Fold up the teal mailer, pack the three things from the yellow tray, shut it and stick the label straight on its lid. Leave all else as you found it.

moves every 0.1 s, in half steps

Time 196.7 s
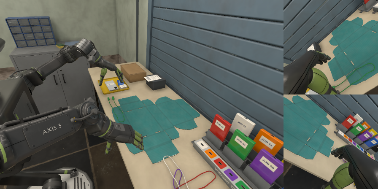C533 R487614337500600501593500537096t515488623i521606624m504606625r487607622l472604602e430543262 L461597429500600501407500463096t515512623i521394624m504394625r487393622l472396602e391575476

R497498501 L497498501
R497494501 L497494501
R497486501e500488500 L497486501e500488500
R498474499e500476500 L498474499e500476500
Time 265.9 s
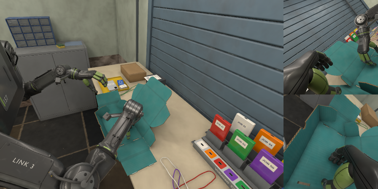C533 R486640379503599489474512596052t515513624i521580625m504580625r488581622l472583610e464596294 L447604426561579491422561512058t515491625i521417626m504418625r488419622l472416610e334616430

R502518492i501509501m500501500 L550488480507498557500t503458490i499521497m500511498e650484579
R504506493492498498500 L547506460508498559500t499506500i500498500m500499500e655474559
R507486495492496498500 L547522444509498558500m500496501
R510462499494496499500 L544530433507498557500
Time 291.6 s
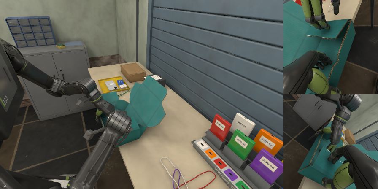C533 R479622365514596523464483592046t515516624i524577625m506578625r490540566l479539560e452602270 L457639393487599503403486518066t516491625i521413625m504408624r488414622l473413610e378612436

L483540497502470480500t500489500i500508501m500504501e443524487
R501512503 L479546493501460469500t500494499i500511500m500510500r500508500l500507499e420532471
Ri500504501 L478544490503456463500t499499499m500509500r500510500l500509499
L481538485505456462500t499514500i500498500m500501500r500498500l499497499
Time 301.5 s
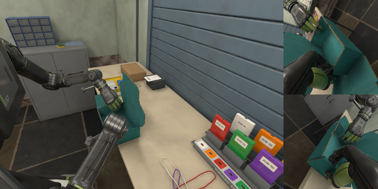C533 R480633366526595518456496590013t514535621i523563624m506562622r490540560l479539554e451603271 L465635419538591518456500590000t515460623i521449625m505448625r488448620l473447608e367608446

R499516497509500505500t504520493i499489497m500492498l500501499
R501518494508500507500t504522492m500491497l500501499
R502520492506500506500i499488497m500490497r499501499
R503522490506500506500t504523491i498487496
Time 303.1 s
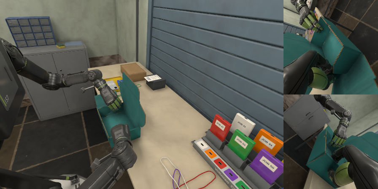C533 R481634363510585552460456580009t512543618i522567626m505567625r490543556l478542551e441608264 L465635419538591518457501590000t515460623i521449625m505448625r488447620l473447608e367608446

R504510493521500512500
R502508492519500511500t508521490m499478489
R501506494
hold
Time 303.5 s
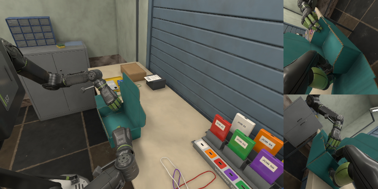C533 R481635363504578562463444574008t511544618i523567626m504568625r490543556l478542551e437611266 L465635419538591518457501590000t515460623i521449625m505448625r488448620l473447608e367608446

R500504496501502503500
hold
Rt509519491m501476488 Lm500510495r501504498
R501504498498500499500t508516494i498481493m501479491
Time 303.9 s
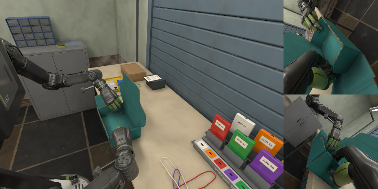C533 R481635363504578562464443574008t511544618i523566625m505568625r490543556l478542551e437611266 L465635419538591518457501590000t515461623i521449625m504448625r488448620l473447608e367608446

R500504500489500496500t507509498i499485495m501483493l500500499
R497504501478500490500t506503500i499488496m500486494
R495506504473500487500t506500502i499490497m499488495
R495510504470500488500t505498502i499491497m499490496
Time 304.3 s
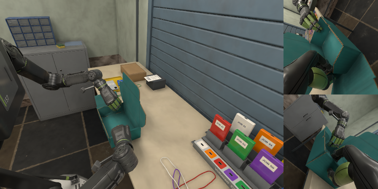C533 R482634363510585551460456580010t513542620i523566625m507567625r490543556l478542550e441608264 L465635419538591518457500590000t515461623i521449625m503448625r488448620l473447608e367608446

R495512504470500488500t504498502i499493498m499491497
R496512503470500488500i500495499m500494498
R496514503468500487500i500497499m500496499
R497510501473500487500t501503499
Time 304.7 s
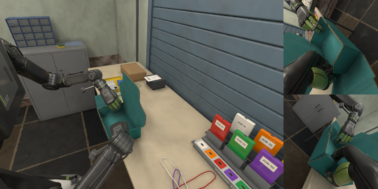C533 R481635364519593532456478587013t515537622i523565625m506565623r490543556l478542550e447604266 L465635419538591518457500590000t515461623i521449625m503448625r488448620l473447608e367608446

R499508497483500493500t501503499i500497500m500498500
Rt500503499i500497500
R500508496t500502499
hold
Rt501507498i499494499m500495499l501500501
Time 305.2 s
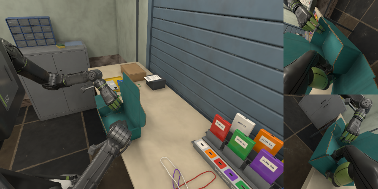C533 R481635364522594526456486589014t514536622i523566625m506565624r490543556l478542551e449603267 L465635419538591518457500590000t515461623i521449625m503448625r488448620l473447608e367608446

Rt503520492i499488496m500489496r500500501l501499502
Rt505531483i498481493m499483492
Rt505531483l501500500
R500506496500502500500t505532483i497480493m499482493r500500499l500501499
R500504496509502505500
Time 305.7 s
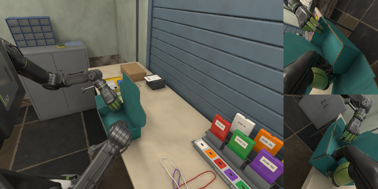C533 R481635364522594526456485589010t514539621i523564625m506564623r490543557l479541551e449603267 L465635419538591518457500590000t515461623i521449625m503448625r488448620l473447608e367608446

R501504494517500510500t505531483
R501502494523500513500i498483494
R501500494524502511500t505531482i498483494m499482492
R503498495524502511500
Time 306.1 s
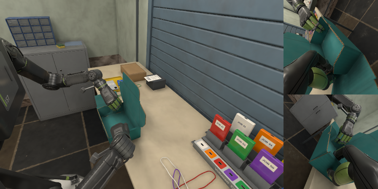C533 R481636363515590540458469585003t513543620i523560624m506562624r490543556l478542551e445605264 L466635419538591518457500590000t515461623i521449625m503448625r488448620l473447608e367608446

R503496495524500511500
R500496496524500511500t506529484i498484494m500480491r499501499
R500496496524500511500
R500496496523500513500t505525487i499485495m499481491
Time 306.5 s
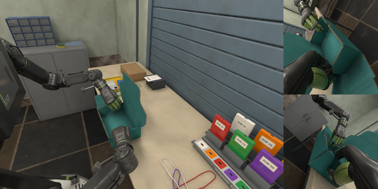C533 R482636363508583555461451578003t513543620i523560625m508562625r490543556l478542551e440608264 L465635419538591518457501590000t515461623i521449625m503448625r488448620l473447608e367608446

R500496496521500512500t504518491i499489496m498486493
R497496496517500507500t505522489i498488496m498485492
R497494498510498503500t506527486i497486495m498483491
Rt507530484i497483494m498481490
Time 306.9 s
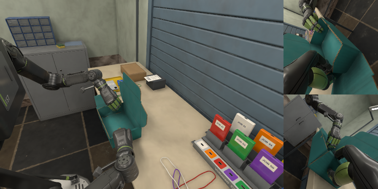C533 R482636363505578562465443575004t512542620i523561624m506562625r489543556l478542551e437610265 L465635419538591518457501590000t515461623i521449625m503448625r488448620l473447608e367608446

Rm499481489
R496494500502496501500t508528485i498485495m499481490
R495500502491496495500t507525487i499487495m497484491
R496506503480496491500t506523489i499488496m497485492
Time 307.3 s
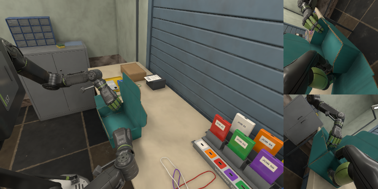C533 R482636363507581558463448577003t511542620i523559624m506562625r489543556l478542551e439609265 L465635419538591518457500590000t515461623i521449625m503448625r488448620l473447608e367608446

R496510503476496489500t507521490i499490497
R496516503473498487500t506520491i498491497
R495522504471498486500t506518492m499485492
R495524504468498487500 Lt505465481i498525485m502509496r500504498
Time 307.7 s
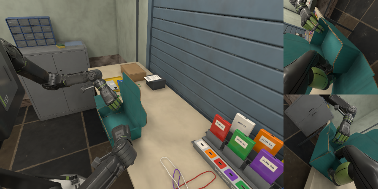C533 R482637363515589542458467585002t512544619i523560625m507562624r489543556l478542551e444605264 L465635419538591518457500590000t515461623i521449625m503448625r488448620l473447608e367608446

R498528503467500486500t506516494i498487496m499486495
R498530503467500486500t506515494m498487495
R498534503466500488500 Lm500508497
R498536503466500488500i499487495
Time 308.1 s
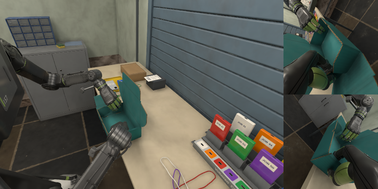C533 R482637363525594523456490589003t512543620i522560625m506561624r490543555l478542551e450603267 L465635419538591518457500590000t515461623i521449625m506448626r488448620l473447608e367608446

R500536500476500494500
R502536497
hold
hold
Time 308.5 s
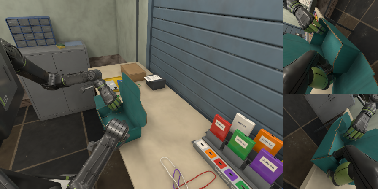C533 R482637364529594516456498590003t512540621i523558624m505559623r489543555l478542551e452602269 L465635419539591518457501590000t515461623i521449625m505448626r488448620l473447608e367608446

Rt504513495i499493498m500493498 Lt504474488i498518491m500505497r501503498
R504532493t501504499i500498500m500498500 Lt501492498i500505498m500502500r500501500
R504530493t500499500i500501500m500501500 L503498502t500501500i500499500m500499500r500499500l500499500
R501526494t500497500i500503500m500503500 L502496501t500503500i500496500m500497500r500497500l500496500
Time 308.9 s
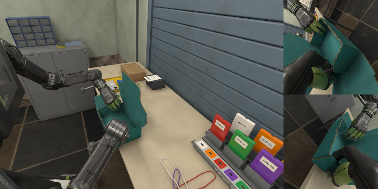C533 R482637364529594516456499590007t512538622i524560625m506560623r489543554l478542551e452602269 L465635419538591518457501590001t515463624i521448625m506447626r488447620l473446608e367608446

R501522494t500496500i500504500m500504500 L503488499t500504500i500494500m500493500r500495500l499493500
R502520492r500500501 L499480497t500513500i500483500m500484499r500486501l499487501
R500516491m499500500 L496466495t500510500i499487500m499487499r500489501l500489501
R500514491m500499500 L491454495t500506500m499493499r500492501l500492501
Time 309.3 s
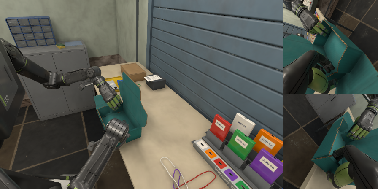C533 R482637364529595515456499590013t512535622i524563625m505563623r490543554l478542551e452602269 L464630419538591518456501590026t515474624i521433625m505433625r488434621l472433609e368607448

R499512493 L487442495i500499500m499499500
R498510495 L482434495l500498500
R498508495497500501500r500500502 L475434500493492505500
R498506495 L467440509483482509500t500506500i500493500m500493500r500493500l500493500
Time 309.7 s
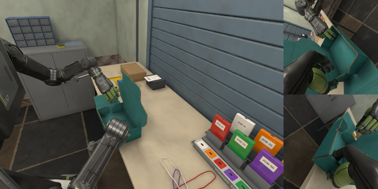C533 R482637364529595515455500590013t512535622i524563625m506563623r490544555l478542551e452602269 L460616419535592516452503588027t515474624i521433625m504432625r488432622l473430609e369603451

R498504495 L458454527469470515500t500518500i500481500m500482500r500487501l500482500
R498500495 L453466540459458521500t500529500i500471500m500471500r500477501l500476497e456498510
R497494496 L450472548452452524500t500528500i500475501m500476501r500479501l500479495e450500507
R497484496m500499499 L448474549451450526500m500483499r500481499e446496507
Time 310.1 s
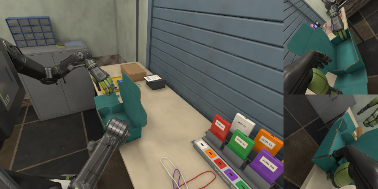C533 R482636363528595514456500590013t512535622i524563625m506563623r490543556l478542551e452602269 L449609427519598494426518565089t515506625i521401626m504402626r488407623l472403606e360602454

R498464499r500500499 L448474549451450526500i500494499m500492499r500487499l500493497e444494506
R500448500500502500500t500495501i500503500m500503500r500499501l500499501 L446476548452450524500r500492499l500496498e442494502
R499438502499506502500t501492502i500505501m500505502r500500503l501498503 L447490546452450521500e436502492
R500436504498512503500t502489502i500507500m500508502r500499505l501498506 L451508543450452516500e430514473
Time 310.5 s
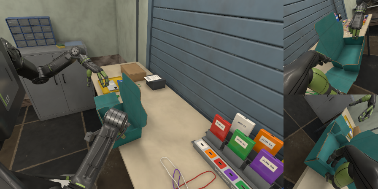C533 R482625363528595513459500591023t513529623i524567625m506566624r490543558l478540553e455599270 L437606437511592463405521525095t515509624i521402626m504397625r487397622l472398603e346601454

R496454516492530510500t502489502i500508501m501509502r500496505l500500504 L454542538450456504500e426536440
R493476528489548517500t502492501i500506500r500498505l500500502 L456574533448458494500
R491492536487560520500i500504500m500504500r500499505l500500502 L456594530449458490500
R492498539485564519500t500498500m500502500 L457596529451460489500
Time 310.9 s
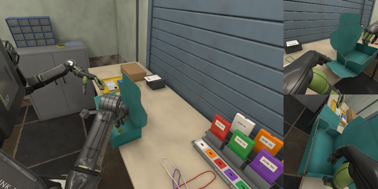C533 R480621369517598496494505600040t515520624i524575625m506574625r490540565l478540557e459600279 L428622443531570436405526483095t515509624i521402627m504397625r487396622l472398603e330611436

R490510538487564520500 L466578520462466490500
R489526537489562519500t500499500l501500501 L477554512473476494500
R487554536493556517500 L486528504488488498500
R483576534496546511500 L496508500
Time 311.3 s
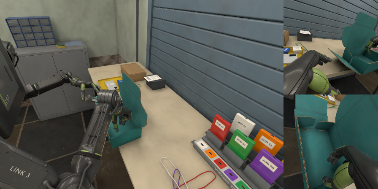C533 R477630378498599485536515592041t515519624i524575625m506575625r490540566l479540558e457604293 L424631446544557430410526465095t515509624i521402627m504397625r487396622l472398603e326616422

R485574526498532508500l500499501 L499498497500500500500
R489560517500522504500
R494542506
R498530499
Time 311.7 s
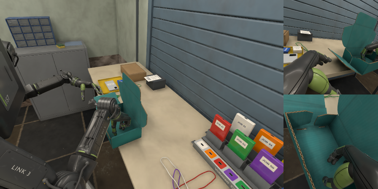C533 R476640382494599486548515586039t515519624i523572624m506573625r490540566l478539559e451610296 L424631446543557430410526465095t515509624i521402627m504397625r487396622l472398603e326616422

R497528494499500502500
R496530491i501505502m500503501
R496530491i501507502
Rm500505502
R495530488i501510503m500506502
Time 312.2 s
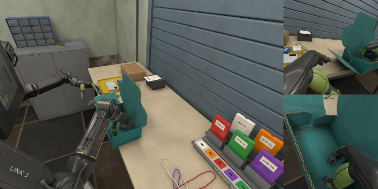C533 R476641382494599488548513587036t515519624i523569624m506571624r490540566l478539559e450610296 L424631446543557430410526465095t515509624i521402627m504397625r487396622l472398603e326616422

Ri501511503m501507502
Ri502512503m501508503
Ri502513503m501508503
Ri502514502 L504500500
Ri502515502m500508502 L507500499
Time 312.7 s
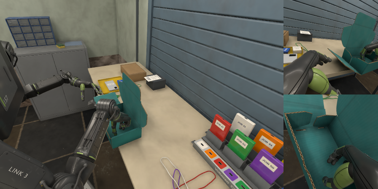C533 R476640382494599489548512587038t515519624i523570625m506573625r490540566l478539559e450610296 L424631446543557430410526465095t515509624i521402627m504397625r487396622l472398603e326616422

Ri502516502m500509502
Ri502516502 L506500501
Ri503517502
Ri503518502m500509502
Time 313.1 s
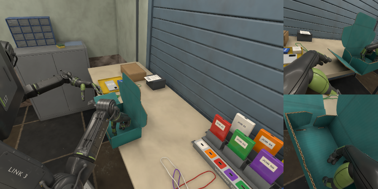C533 R476640382494599489548512587039t515519624i523571625m506575625r490540566l478539559e450610296 L425631446544557430410526465095t515509624i521402627m504397625r487396622l472398603e327616423

Ri503519501
Lt500501500i501494499r500506500l500501501
Ri503520501 Lt500502499i502493498m501498500r500532496l501518506
Ri503520501m500508503 Lt500502499m502497500r501555476l505548499
Ri503521501 Lt500502499i502497499r502551451l507560473
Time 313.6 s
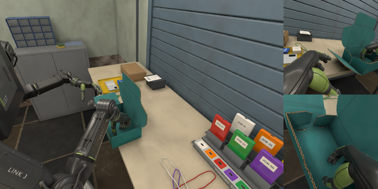C533 R476640382494599489548512587040t515519624i523572625m506575625r490540566l478539559e450610295 L425631446544557430410526465096t515511623i523395625m505395625r487433615l474422609e327616423

Lt500501500r503527452l504539454
Ri503522501 Ll502512461
Ri503523501 Ll500500482
Ll501500497
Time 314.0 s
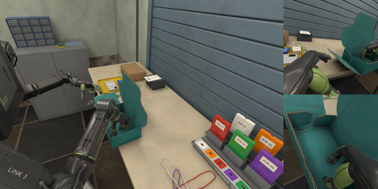C533 R476640382495599489548512587040t515519624i523572625m506576625r490540566l478539559e450610295 L425631446544557430410526465096t515512623i524394624m506394625r490460568l478461562e327616423

Ri504524501 L506506494t500496501i500505501m500502500r500500498l501500497
R498530495 L509518480500498500500t500482504i499512503m500509501r500500497
L510528469499496502500t500496501i500506501m500506500r500500499
R497530496i504524500 L512530466499496502500t500498500i500501500m500501500
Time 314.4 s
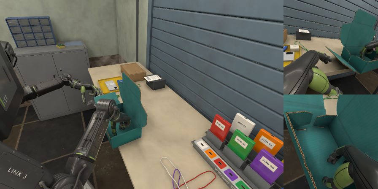C533 R476640381494599489548513587041t515519624i523573626m506576625r490540566l478539559e450610295 L426634442544557431410526464084t515501626i524403626m506401626r490460565l479461560e327617419

Ri504525500m500506503 L513518468t500489501i500505500m500505500r500500499l500499498
L515496477500498500500t500499500i500499500m500502500r500500501l500499500
Ri504524499 L519472483511500501500t500490501i500505501m500508500r500500499l500500499
L523454479532504504500t500505498i500500499m500503500r500500501l500501501
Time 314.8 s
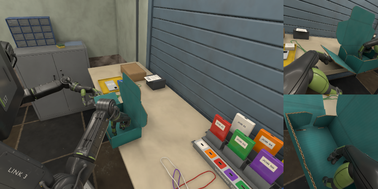C533 R476640382495599489548512587044t515519624i525580626m506576627r490540566l478539559e450610296 L428634436545559433411526463078t515498626i524404626m506404625r490460565l479460559e326618416

Ri502518499m501505501 L528446474543510501500t500503498i500501499m500505500
R498532492i501512499 L531450474538516494500t500503499i500500499
Ri501507500 L534458471531522490500t500497500i500504500m500505500
Ri500502500m500503500 L536464465528522491500t500496500
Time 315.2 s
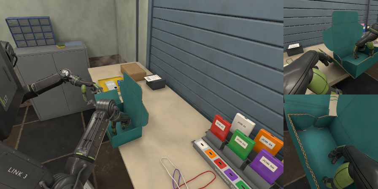C533 R476640382495599490548511587051t515519624i526591625m507577626r490540566l478539559e450610295 L434624430541575448409537483075t515499625i523407626m506410625r490460566l478461559e327617422

Ri500497501 L538468461526522490500i500504500m500505500
Ri499494501m500502500 L539476458527522488500t500497500i500504500e536506513
Ri499491501 L538482461529524489500t500496500i501504500m500504500
Ri499489501m500501500 L534486471530528491500i501504500
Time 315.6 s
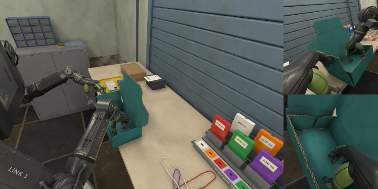C533 R476640383495599491548511587050t515519624i525590625m507578626r490540566l478539559e450610295 L442619422539582458412546507065t515494625i523414626m506415625r490460566l478461559e335618426

Ri498486501m499500500 L531492478529534493500t500497500i501504500m500505500
Ri498484500m500499500 L531496478525536496500t500496500i500504500
Ri498482499m500498499 L531500478524536497500i500505500m500505500
Ri498480499m500497499 L531502476525538496500t500496500i500504500
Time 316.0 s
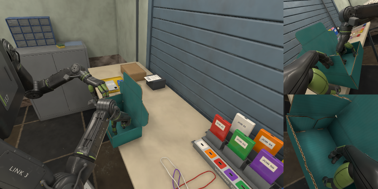C533 R476640383495599491548510587049t515519624i525587626m506578626r490540566l478539559e450610296 L447618418534588466418546535056t515490625i524419626m506420625r490460566l478461559e346615436

Ri498479499 L530504475525536496500t500496500
Ri498479498 L527506476526532498500t500496500
Ri498481498 L522510478530528500500t500496499i500501500m500503499
Ri499485498 L519514478531526501500t500490499i500503500m500505499r500499498l501499498
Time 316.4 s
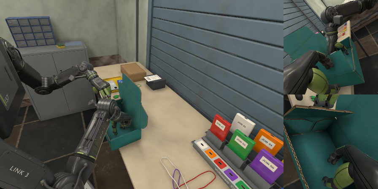C533 R476641383494599490548512587038t515519624i523569624m506574624r490540566l478539559e450610296 L453619414527594478434535567046t515485624i523426625m506423625r490460566l478461559e358612442

Ri500493499 L515516481533524502500t500499500i500496500m500499500r500499500l501500500
Ri500499500 L512520482536520502500i501494501r500500501
Ri501504501m500501503 L510518487530514499500i501493501l500500501e526498498
Ri501506502m500501504 L505508491
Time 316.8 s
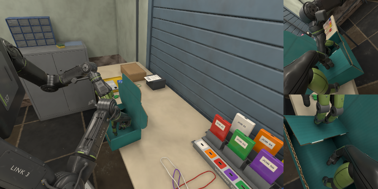C533 R476641383495599488548513587035t515519624i523562623m506575623r490540566l478539559e450610296 L456623412525597497446517582045t515483624i524424625m506422625r490460566l479461559e366610444

Ri501509502 L501502494504502500500i500495500
Ri501511502m500501505
Ri501512502
R494526485i501512501 L504504493505502498500t500501500i500496500
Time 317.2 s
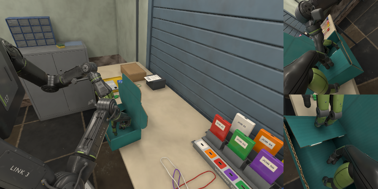C533 R476641383495599488548513587038t515519624i523568625m506575624r490540566l478539559e450610296 L456623411525597499447515583047t515484624i524421625m506422625r490460566l479461560e366610444

R494530485i501512501m501501504 L511510481515506497500
R494530485493500505500i501512501 L513516477524508497500i501498500
Ri501511502m501502504 L509522484523508499500
Ri500510501 L504524493518504501500t500497500i500501500m500501500
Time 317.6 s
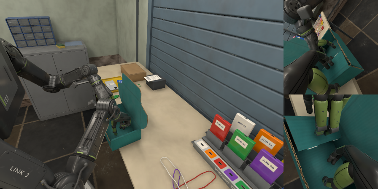C533 R476640383496599489548512587040t515519624i524573625m507575625r490540566l478539559e450610296 L458626408527596511452504587049t515484624i524419625m506422625r490460566l479461560e370610443

Ri500510501 L501524498t501485498i499507500m500507499r500500498l500500499
Rm500502503 L499524502t502472493i499514498m500513496r500500497l501500497
Ri501510501 L498522503t503467489i499518497m500517495r500500497
L498518503498500499500t503476492m500511497r500500497l501499497
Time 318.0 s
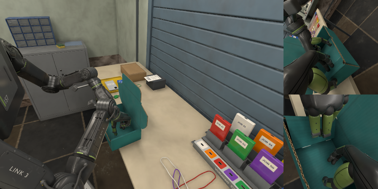C533 R476640383496599489548512587041t515519624i523574625m506575626r490540566l478539559e450610296 L458631409527595515452500587023t515469622i523429624m506433622r490460564l479461557e368611443

L501518498494500499500t503479493r500500497
L503520495492500498500t504476492i499510498m500510498r500500497l500500498
L504520493490500497500t505475491i499509498m500510498r500500497l500500498
Rm500502502 L504520493490502497500t504474489i499511497m500510497l500500498
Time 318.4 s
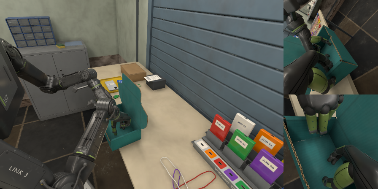C533 R476640383496599489548512587041t515519624i523575625m506575626r490540566l478539559e450610296 L457632410530595511451505587012t514465621i523438623m506439622r490460560l479460554e365611443

Rm500502502 L504522497490502497500t505472488r500499498l500499498
L502524501489500499500i499510497m499510496
L501526503491500500500t505471487i499511496m499511495r500499499l500499499
Ri502509501 L500528504493500501500t506471487i499512496m499512495r500499499l500499499
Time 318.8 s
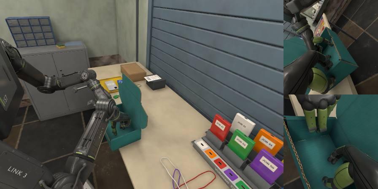C533 R476640382496599489548511587043t515519624i523576625m506576626r490540566l478539559e450610296 L457632410534594505453513587011t513464621i523437624m506438622r490459558l478459552e362611443

Rm501501501 L499528506495500502500t506471486
Ri502508501 L499528506t506471486i498514495m500514494r500499499
Rm500500501 L498528508498500503500
L498528508494500503500
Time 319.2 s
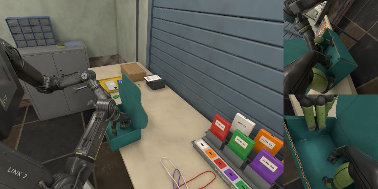C533 R476640382496599490548511587043t515519624i524576625m507577626r490540566l478539559e450610296 L457632411536593502453516587011t513461620i522435624m507436623r490458557l478458552e360611443

Ri501507501m500499501 L497528510487500499500r499499499l500500499
L497526510482500495500
L497524510481500494500
Ri501507501 L498524508481500494500
